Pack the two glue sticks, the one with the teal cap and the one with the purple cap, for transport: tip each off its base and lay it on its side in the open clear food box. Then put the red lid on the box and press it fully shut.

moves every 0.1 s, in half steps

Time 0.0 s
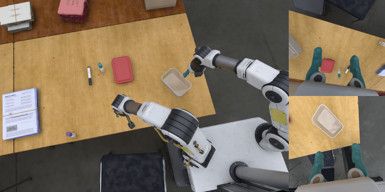C574 R556743345500600500598500518072e605654295 L469749294500600500402500482072e520645263

R502498498 L502498498
R514498500 L494496495500502502500
R532498500 L483496492497506506500
R558498503 L459492485495512511500
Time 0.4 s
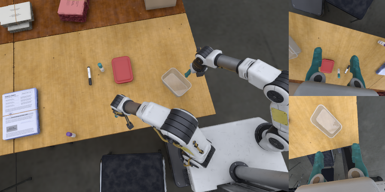C574 R559743345500600500598500518072e606653294 L467749294498600499401498485072e519645263

R580498503 L438490479492520517488
R596498505 L423486471489526523500
R602498504 L419486471485528524500
R602498506 L421486471483528524500
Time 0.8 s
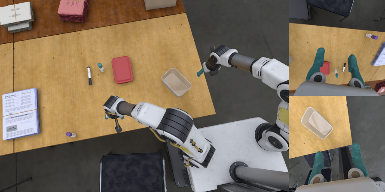C574 R576743346500600500598500518072e613648292 L452747289484599493401485501060e516647264

R602498506 L425486471481528524500
R602500506 L431488472479528524500
R602500504 L432486474479528524500
R602498504 L438488477477528522500
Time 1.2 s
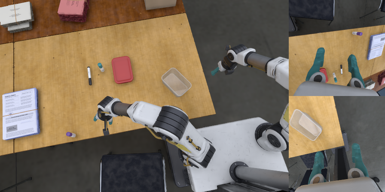C574 R595743347500600500598500518072e621645289 L439745284469594485406472521060e514649266

R602498506 L440486477477528522500
R602498506 L444488478475528521500
R600498505 L444488480475528521500
R588498504 L448488482476528519500
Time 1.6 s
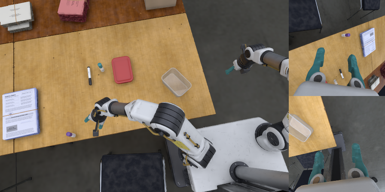C574 R611743348500600500598500518072e626643288 L429744281456587479415467540060e512652270

R572498504 L448488482476528519500
R548500501 L449488484474530519500
L451488486472530517500
L453488489472528517500
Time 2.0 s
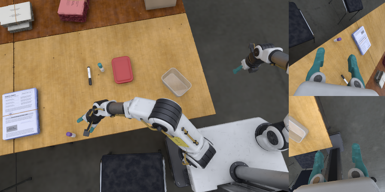C574 R621743349500600500598500518072e629642287 L419742278443578474428466560060e510655274

L453488487472526517500
L455490489474528519500
L457488491474528519500
L460488493472528515500
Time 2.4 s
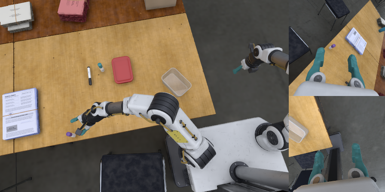C574 R621743349500600500598500518072e629642287 L409741276429565473445473579060e509660280

L462488496470528513500
L464490496471528511500
L466490498471528511500
L468490498472526513500
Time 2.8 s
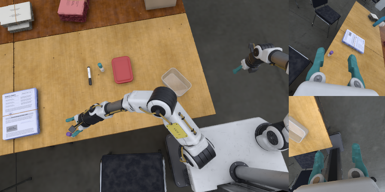C574 R621743349500600500598500518072e629642287 L403739275421556475460484590060e509666287

L468496494472522513500
L468492498476522517500e536662609
L470486503478522520500e536682591
L472476515484522520500e528660558
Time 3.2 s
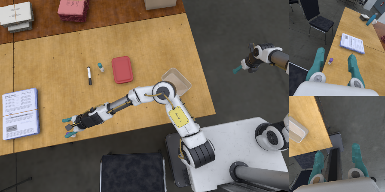C574 R621743349500600500598500518072e629642287 L396738275412543479476497597060e514690303

L481482510488516517500e515610524
L489490505495510511500
hold
hold
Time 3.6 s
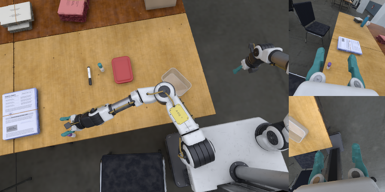C574 R621743349500600500598500518072e629642287 L394737276409538483481500598060e515704306

hold
hold
hold
R502498496 L504496496
R504498496 L505494494
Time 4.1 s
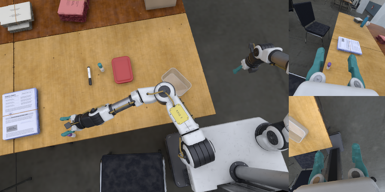C574 R621743349500600500598500518072e629642287 L394737276409537483481500598060e515705306

hold
R504498498
hold
hold
R502500498 L502500498
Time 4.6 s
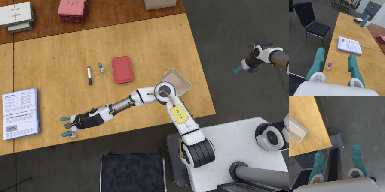C574 R621743349500600500598500518072e629642287 L394737276409537483481500598060e516705306

R502506498e500508502 L502506498e500508500
R502518498e500520502 L502516498e500518500
R502530498e500534500 L502528498e500530500
R502542498e500544500 L502538498e500542500
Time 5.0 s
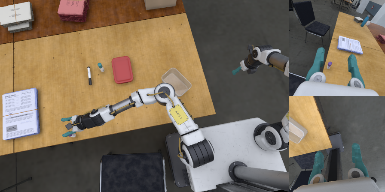C574 R621747349500600500598500518072e629645287 L394741276409537483481500598060e515708306

R502550498e498550502 L502548498e500550500
R502560498e497552508 L504558498e500558500
R502558498e497552508 L504558498e500558500
R502552498e500550504 L502552498e500554500
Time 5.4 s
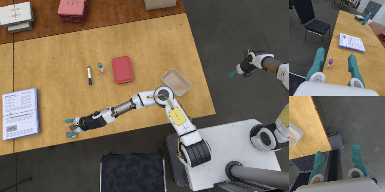C574 R621758349500600500598500518072e629655288 L394752276409537483481500598060e516718306

R502546498e500548500 L502546498e500550500
R502544498e500546500 L502542498e500544500
R502546498e500548502 L502544498e500546500
R502544498e500548500 L502542498e500544500
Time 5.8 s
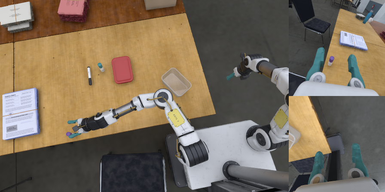C574 R621767349500600500598500518072e629664288 L394761276409537483481500598060e516727306

R502546498e500548500 L502544498e500548500
R502544498e500548500 L502542498e500546500
R502548498e500548502 L502546498e500548500
R502544500e500548500 L502542498e500544500
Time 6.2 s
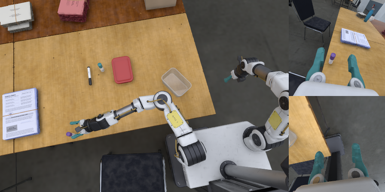C574 R621776349500600500598500518072e629673288 L394769276409537483481500598060e516736306

R502548498e500550502 L502548498e500548500
R502548498e500550502 L502548498e500550500
R502548498e500548502 L502546498e500550500
R502544498e500548500 L502542498e500546500
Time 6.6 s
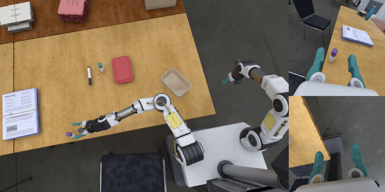C574 R621784349500600500598500518072e629682288 L394778276409537483481500598060e515746306

R502544498e500548500 L502542498e500544500
R502546498e500548500 L502544498e500546500
R502548498e500548502 L502546498e500548500
R502546500e500548502 L502544498e500546500
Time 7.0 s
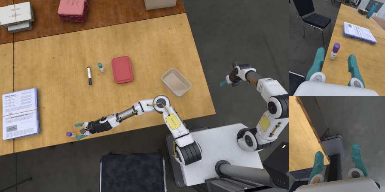C574 R621794349500600500598500518072e629691288 L394788276409537483481500598060e515754306

R502538500e500546498 L502538498e500540500
R502530498e501542492 L502528498e500532500
R502518498e501528494 L502516498e500522500
hold
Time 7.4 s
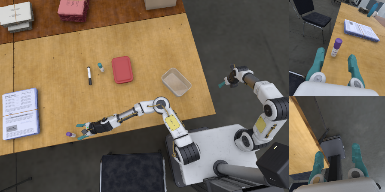C574 R621799349500600500598500518072e629698287 L394793276409537483481500598060e516761306

hold
hold
hold
L494502497500500500492
L482506496
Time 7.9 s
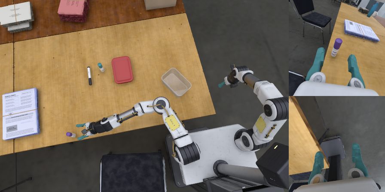C574 R621799349500600500598500518072e629699287 L394793276409537483481500598060e515761306

L465514492
L451518488
L443522485
L443520485
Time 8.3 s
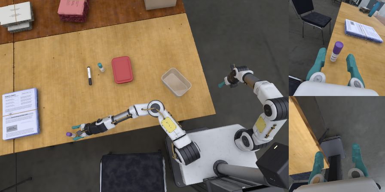C574 R621799349500600500598500518072e629699287 L385796274409537483481500598052e507761301

L455518489
L469510492
L484504496
hold
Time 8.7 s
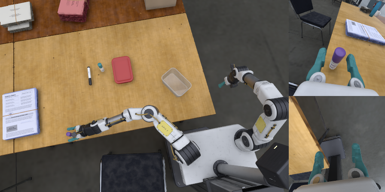C574 R621799349500600500598500518072e629699287 L378799273409537483481500598052e500761296

hold
L502498498500500500464
hold
hold
hold
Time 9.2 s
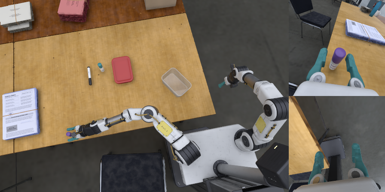C574 R621799349500600500598500518072e629699287 L378799273409537483481500598038e500761295

hold
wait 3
L502496498500500500490
hold
L502488498
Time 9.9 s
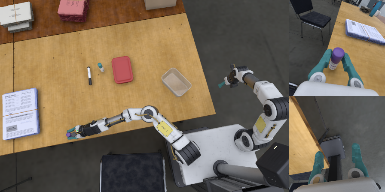C574 R621799349500600500598500518072e629699287 L378799273409538483481500598023e500761295

L504476500
L515462506500502498500
L531454514501506494500
L557456529502510486500
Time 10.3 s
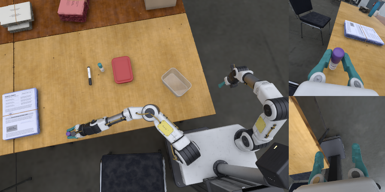C574 R621799349500600500598500518072e629699287 L380794274409539484483500599022e502756297

L580462541502514478500
L597470551503516472500
L607476554504518468500e576418523
L612480557502520468500
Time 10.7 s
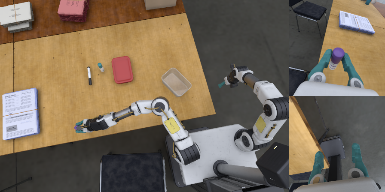C574 R621799349500600500598500518072e629699287 L396788283415552494493500600022e515742303

L612480557502520468500
L614478559500520468500
L612478557500520468500
L614482559498520466500
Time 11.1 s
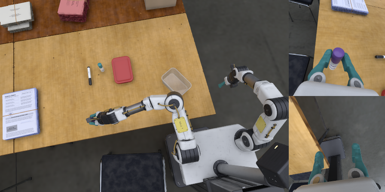C574 R621799349500600500598500518072e629698287 L417784294427568504506500600022e530730304

L612486559498520466500
L612492559496520467500
L614498559494520467500
L616500560494520467500
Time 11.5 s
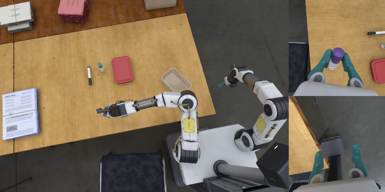C574 R622799349500600500598500518072e629698287 L438783305443581511519500598022e545725303

L614502557492520467500
L614500559491520469500
L616502558489520469500
L616500558489520469500
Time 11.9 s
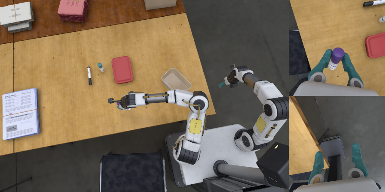C574 R622799349500600500598500518072e629698287 L459783316461591512531500595022e557723301

L616500558489522469500
R500498498 L614500557488522468500
L616500558486522468500
L614504557485520470500
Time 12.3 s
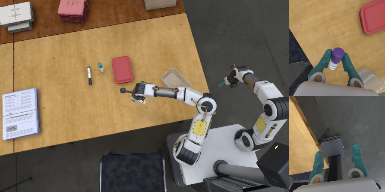C574 R622799349500600500598500518072e629698287 L481783327481598509544501590022e565723299

L614506555483520472500
L614514555481520472500
L615518553479520473500
L613524553479520473500
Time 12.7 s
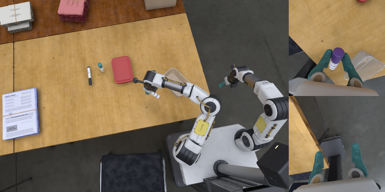C574 R622799349500600500598500518072e629698287 L502786337498600498555502583022e570724298

L613524553477520475500
L613524553477520475500
L611524551474520477500
L607524548476520479500
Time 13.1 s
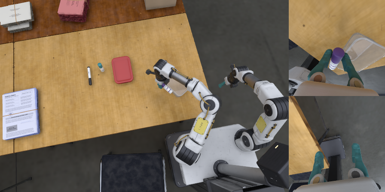C574 R622799349500600500598500518072e629698287 L520790346510598484565505576022e571729300

L600522544478518481500
L579518535482514484500
L554512524487510488500
L529506511
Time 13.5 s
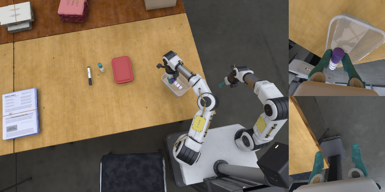C574 R622799349500600500598500518072e629698287 L537794354518593469573508567022e569735304

hold
L504498498500500498500
hold
hold
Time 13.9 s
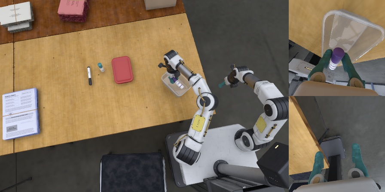C574 R622799349500600500598500518072e629698287 L539794355519593468574508566022e569735304

L498510498
L498524498
L496546498
L496560498
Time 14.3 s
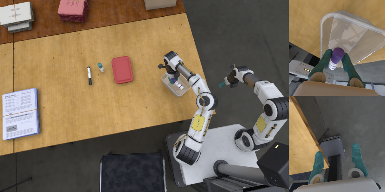C574 R622799349500600500598500518072e629698287 L539799355520592467575508566022e569737305

L494566495
L496562496
L497550494
L498538496
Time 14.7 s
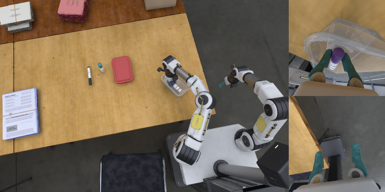C574 R622799349500600500598500518072e629698287 L538811355520592467574508566022e569742307

L498524496
L498516498500500500510
L500508496500500500507
L500502498
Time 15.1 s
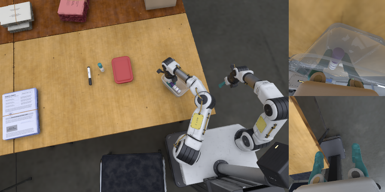C574 R622799349500600500598500518072e629698287 L538815354520592467574508566023e569744308

hold
hold
hold
hold
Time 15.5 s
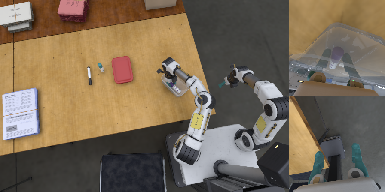C574 R622799349500600500598500518072e629698287 L538815354520592467574508566030e569744308

hold
hold
hold
hold
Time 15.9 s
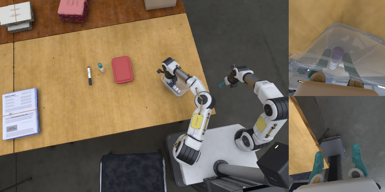C574 R622799349500600500598500518072e629698287 L538815354520592467574508566030e569744308

L498500500
hold
hold
hold
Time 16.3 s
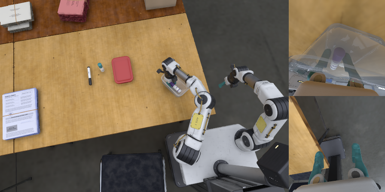C574 R622799349500600500598500518072e629698287 L538815355520592467574508566029e569744308

L500488498
L500474500
L500450502
L500430504e501480492
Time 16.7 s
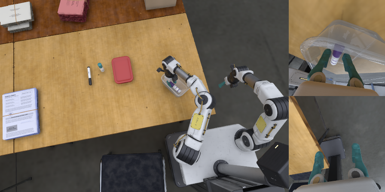C574 R622799349500600500598500518072e629698287 L538809355520592467574508566030e569742307

L497412508504500502500
L487408509506500505500
L464416512513500510500
L440434513520500514500
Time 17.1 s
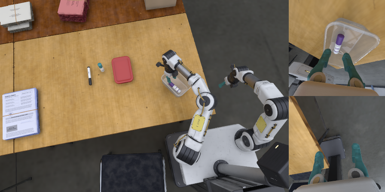C574 R622799349500600500598500518072e629698287 L536794357517594471574507567030e569736305

L420452517528500519500
L409462518534500522500
L401466519535502524500
L401468519537502524530
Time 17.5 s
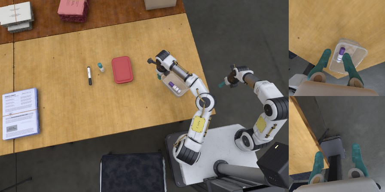C574 R622799349500600500598500518072e629698287 L517786361502600493574503567030e567731303

L397474518535502526500
L397480516535502526500
L395488516535502528500
L394492514535500530500
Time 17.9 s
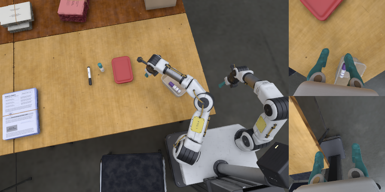C574 R622799349500600500598500518072e629698287 L498783365486598516575500567051e564729303

L392494514535500532500
L390494514533498532500
L392496514533500530500
L390498514533500530500
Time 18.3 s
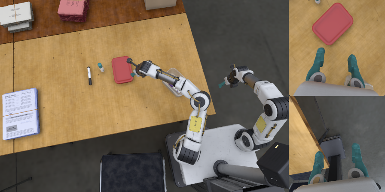C574 R622799349500600500598500518072e629698287 L478782368469588535574500567060e559729305

L392500514535500532500
L392502514535498532500
L394514512535500530500
L394524512535500530500
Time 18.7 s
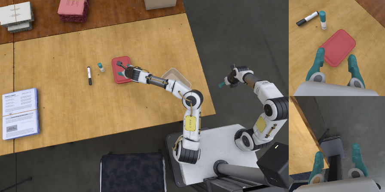C574 R622799349500600500598500518072e629698287 L460783371455574550574500567060e551730306

L392530512535500532500e434532515
L392534510533498532500e435558521
L396536508533498530500e439582525
L405532507531498528500e445594522
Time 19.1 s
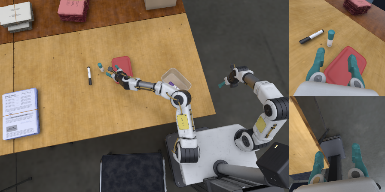C574 R622799349500600500598500518072e629699287 L440789373443553563574500567060e538739309

L427524506526500523500
L449518504518500516500
L474508501511500509500
hold
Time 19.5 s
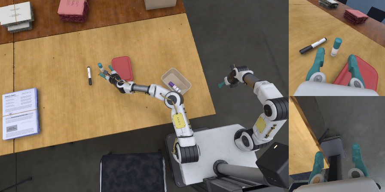C574 R621799349500600500598500518072e629699287 L429793374438538568574500567060e531751311

hold
L502500498
hold
L498500502500500500492
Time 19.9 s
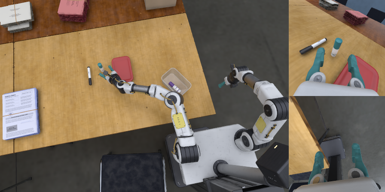C574 R621799349500600500598500518072e629699287 L429794374437537568574500568060e531752311

L493502509
L482508520
L472516531
L463520538
